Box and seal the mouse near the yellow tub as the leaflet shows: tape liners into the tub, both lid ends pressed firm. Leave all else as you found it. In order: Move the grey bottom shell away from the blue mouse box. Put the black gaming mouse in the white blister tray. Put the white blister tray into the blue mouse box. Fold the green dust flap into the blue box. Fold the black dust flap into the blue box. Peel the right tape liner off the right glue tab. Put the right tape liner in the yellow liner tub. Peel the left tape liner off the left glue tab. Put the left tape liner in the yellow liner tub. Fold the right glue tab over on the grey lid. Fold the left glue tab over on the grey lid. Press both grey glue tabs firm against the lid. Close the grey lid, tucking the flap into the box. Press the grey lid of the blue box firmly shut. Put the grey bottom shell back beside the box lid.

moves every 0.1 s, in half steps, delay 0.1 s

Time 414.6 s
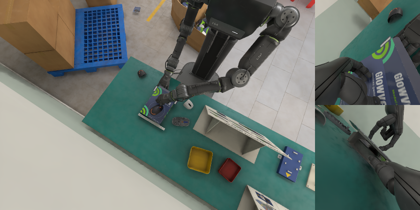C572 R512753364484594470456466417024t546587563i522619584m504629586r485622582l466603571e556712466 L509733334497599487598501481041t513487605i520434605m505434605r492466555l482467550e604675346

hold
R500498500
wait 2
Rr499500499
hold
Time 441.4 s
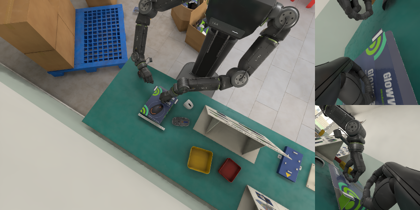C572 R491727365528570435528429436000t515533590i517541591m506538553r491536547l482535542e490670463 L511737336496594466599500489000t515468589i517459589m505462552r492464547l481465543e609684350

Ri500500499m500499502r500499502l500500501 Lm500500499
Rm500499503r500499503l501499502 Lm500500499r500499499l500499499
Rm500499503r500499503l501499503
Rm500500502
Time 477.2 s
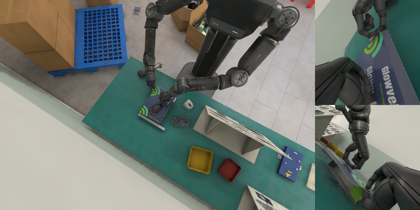C572 R494737360505573432505431427000t514531590i516544588m505537557r492534551l483533546e499684469 L510737337495594466599501489000t514468589i517459589m505463555r492464549l482466544e608684351

Lr500499498
Rt503515489i501491497m500500498r500501498l500501499
hold
hold
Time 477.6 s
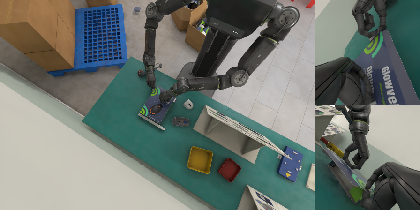C572 R494737361505573432505431427000t514532590i517544588m505537554r492534549l482533544e499684469 L510737337495594466599501489000t514468589i517459589m506462553r492464547l482465543e608684351

Rm500501499r500501499l500501499
R499502498
R497502495 Ll500500499
R493502490
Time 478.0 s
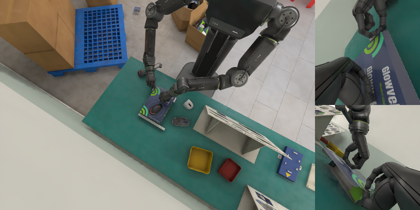C572 R494737361505573432505431427000t514532590i518544588m505538553r492535548l482534543e499684469 L510737337495594466599501489000t514468589i517459589m506462553r492464547l482465543e608684351

R491502486t503515488i500492498r499501499 Lm500500499
R489502485
R489502485t503516488i500494500
Li501507497
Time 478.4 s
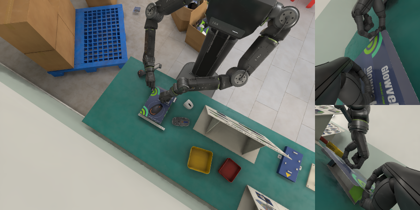C572 R493737359505573432505431427000t515531590i517542587m505538553r491536547l482535543e499684468 L510737337495594466599501489000t514467589i516459589m506462552r492464547l482465542e608684351

Ri500495502l500501500
hold
hold
Rt502517487i500497503
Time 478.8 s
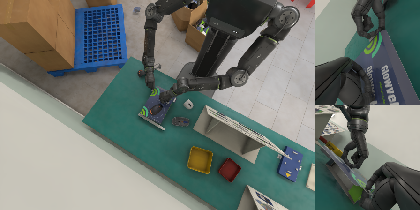C572 R493737359505573432505431427000t516531590i517542586m505538553r491536547l481535543e499683467 L510736336495594466599501489000t514467589i517459590m506462552r492464547l482465542e608684351

R497502495
R496500500 Lt501498500i500502500m500500499r500499499
R496500506 Lt501499500m500500501r500500501l500500501
R496500511 Lm500501503r500501502l501501502
R495500513 Li500501501m500501504r500502503l501501503
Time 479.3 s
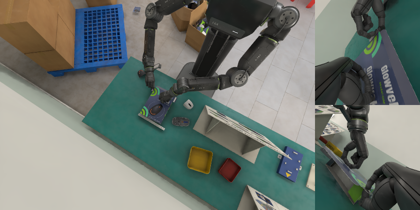C572 R493737359505573432505431427000t516531590i517543587m505538553r491536547l481535543e499683468 L510737336495594466599501489000t514468589i517459589m506462552r492463547l481465542e608684351

R494500512t502517485i500495501 Lt501495499i500504499
Lt501492497i501507497m500500501l500500501
Ri501492499 Lm500499498r500499499l500499499
Lr500499498
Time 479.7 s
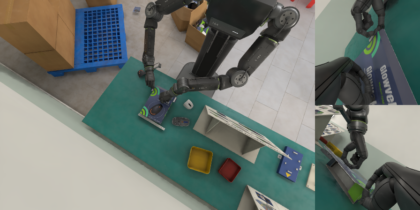C572 R493736360505573432505431427000t516533590i516545589m505538553r491536547l481535543e499683469 L510737337495594467599501489000t514468589i517459589m506463556r492465550l482466545e608684351

Ll500500498
Lm500500499l500500499
R496502511 Lm500500499r499500499l500500499
R497502517
R496502520
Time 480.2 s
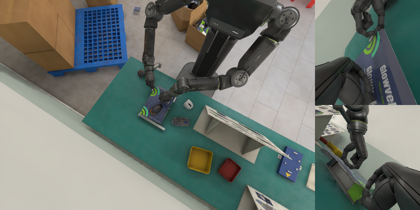C572 R493736361505573431506431428000t516533590i516546590m505538553r491536547l481535543e499683469 L510737337495594467599501489000t514468589i517459589m506462553r492464548l482465543e608684351

Rt502514486i502489497
Ri502486494 Lt501497500i500502500m500499498r500499498l500499499
Rt502512489i504484491 Lt501498501i500501501m500500501r501500500l501500500
Rt501513491i504480489 Lm500501503r500501502l501501502
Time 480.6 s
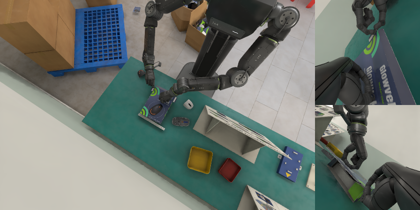C572 R493736363505573431505431428000t517537587i515550594m505538553r491536547l481535543e499682471 L510737337495594466599501489000t514468589i517459589m506462552r491464547l481465543e608684351

R497502504 Lt501495499i501504499r500501503
Lt501492497i501507497r500500501
Rt500515487i503485491 Lm500500499l500500499
Lr500499499l500499499
